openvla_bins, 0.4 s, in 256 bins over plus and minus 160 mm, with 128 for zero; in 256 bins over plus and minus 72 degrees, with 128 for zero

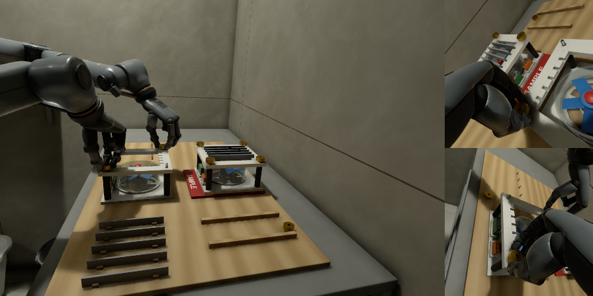R -275 34 600, -6 95 30, 22 -28 93, 16, tips 16 31 123, 25 64 124, 6 62 124, -13 40 59. L -178 -12 770, -8 94 33, -97 -14 18, 15, tips 17 -30 123, 25 -62 124, 6 -62 124, -13 -41 60. Base. Camera 1171, 7 -95 -31

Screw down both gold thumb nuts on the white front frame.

128 128 129 123 193 147 1 128 128 128 128 128 128 128 128 128 128 129 127 128 127 129 124 193 149 1 128 129 128 128 127 128 128 129 128 128 128 127 128 128 128
